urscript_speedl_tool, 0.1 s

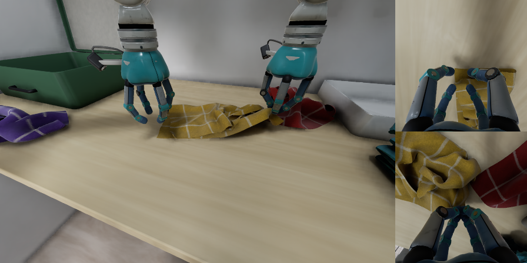R 183 150 299, 0 100 1, 86 0 -50, 0, tips 0 -6 122, 4 0 123, 0 5 122, -6 0 122. L -97 155 280, 0 100 0, -69 0 73, 34, tips 0 25 122, 26 0 124, 0 -23 123, -23 0 122. Base. Head 2 36. Camera 1011, 0 59 81, 100 0 0

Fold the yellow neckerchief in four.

speedl(in_tool([0.000, 0.000, 0.000, 0.00, 0.00, 0.00]), a=5) # right
rq_move(254) # right
set_thumb([0.000, 0.000, 0.000]) # right
set_index([0.000, 0.000, 0.000]) # right
set_middle([0.000, 0.000, 0.000]) # right
set_ring([0.000, 0.000, 0.000]) # right
speedl(in_tool([-0.007, -0.014, 0.014, 0.00, 0.00, 0.00]), a=5) # left
rq_move(180) # left
set_thumb([0.000, 0.000, 0.000]) # left
set_index([0.000, 0.000, 0.000]) # left
set_middle([0.000, 0.000, 0.000]) # left
set_ring([0.000, 0.000, 0.000]) # left
set_base([0.000, 0.000, 0.00])
set_head([0.00, 0.00])
